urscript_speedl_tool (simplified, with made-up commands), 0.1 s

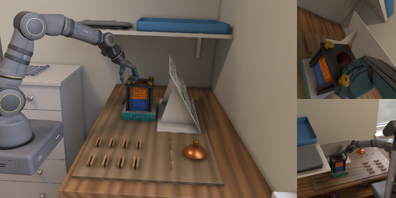R -83 350 1198, -1 100 -1, 91 1 42, 33, tips 13 17 105, 20 62 106, 6 62 106. Base. Camera 1344, 1 34 94, 100 -3 0

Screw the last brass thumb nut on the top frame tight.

speedl(in_tool([0.000, 0.000, 0.000, -0.04, -0.01, -1.78]), a=5)
rq_move(152)
set_thumb([0.000, 0.000, 0.000])
set_index([0.000, 0.000, 0.000])
set_middle([0.000, 0.000, 0.000])
set_base([0.000, 0.000, 0.00])
